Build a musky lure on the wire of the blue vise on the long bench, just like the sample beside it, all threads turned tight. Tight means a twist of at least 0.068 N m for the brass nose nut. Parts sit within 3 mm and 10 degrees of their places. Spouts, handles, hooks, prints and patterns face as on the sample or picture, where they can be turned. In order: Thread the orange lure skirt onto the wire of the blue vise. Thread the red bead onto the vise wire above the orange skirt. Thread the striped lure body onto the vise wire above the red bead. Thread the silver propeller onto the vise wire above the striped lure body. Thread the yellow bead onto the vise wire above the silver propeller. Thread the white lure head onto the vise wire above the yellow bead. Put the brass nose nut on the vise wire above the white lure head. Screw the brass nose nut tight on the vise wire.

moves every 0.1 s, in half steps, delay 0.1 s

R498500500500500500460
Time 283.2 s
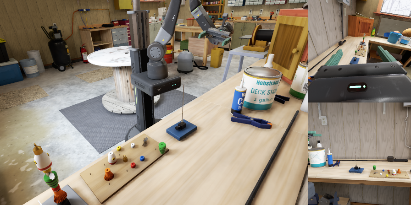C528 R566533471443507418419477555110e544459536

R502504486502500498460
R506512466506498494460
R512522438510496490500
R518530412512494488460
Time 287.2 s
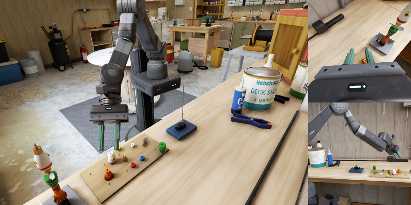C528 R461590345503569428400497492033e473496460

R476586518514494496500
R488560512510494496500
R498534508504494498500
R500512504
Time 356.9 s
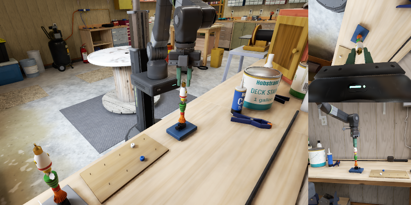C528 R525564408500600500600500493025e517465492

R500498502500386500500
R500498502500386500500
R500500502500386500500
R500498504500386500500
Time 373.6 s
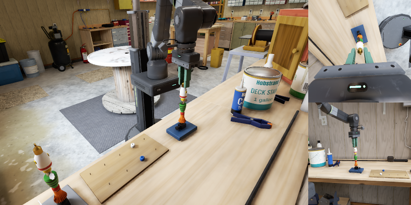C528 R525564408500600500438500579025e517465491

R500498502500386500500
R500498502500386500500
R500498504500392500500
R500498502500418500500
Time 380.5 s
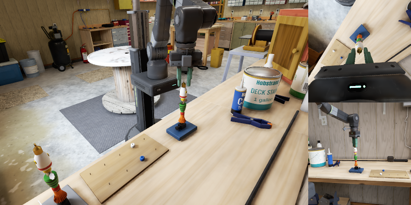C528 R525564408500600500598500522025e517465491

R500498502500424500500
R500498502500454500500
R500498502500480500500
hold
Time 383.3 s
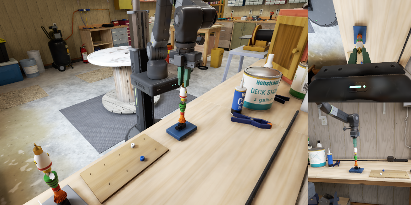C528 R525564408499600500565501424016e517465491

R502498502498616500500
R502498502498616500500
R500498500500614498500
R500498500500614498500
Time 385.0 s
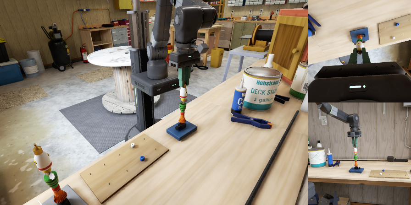C528 R525564408500600500415500447014e517465492

R498502502500520500500
hold
R498502502500504500500
hold
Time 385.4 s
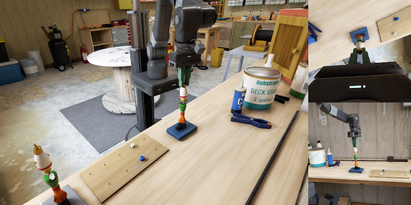C528 R525564408500600500410500456014e517465491

R500502502500502500531
hold
hold
hold
hold
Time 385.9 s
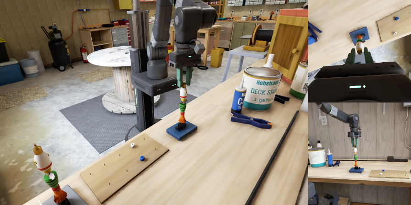C528 R525564408500600500410500456038e517465491

hold
R500496502
R500484502
R500466502
R498444504
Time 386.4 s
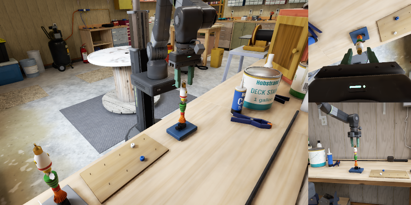C528 R525562408500600500410500457045e517464492

R500430502
R500426502
R500430502
R500446502
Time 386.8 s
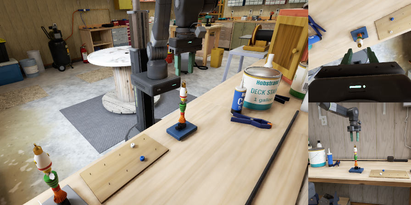C528 R525550408500600500410500457045e516462496

R500464502
R500482502
hold
hold
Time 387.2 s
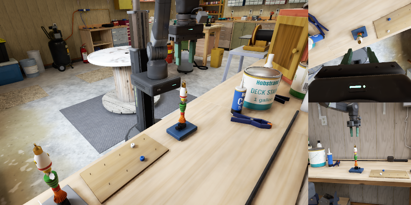C528 R525542408500600500410500457045e515461498

hold
hold
hold
hold
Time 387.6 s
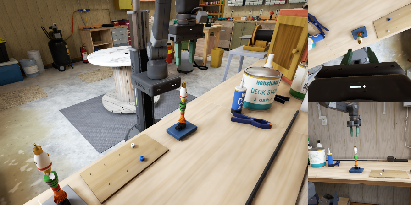C528 R525542408500600500410500457045e515461498

hold
hold
R500498504
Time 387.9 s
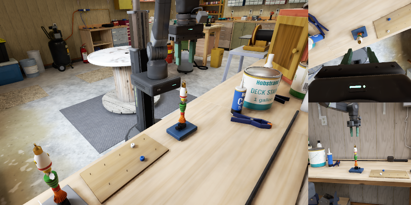C528 R525542408500600500410500457045e515461498

done
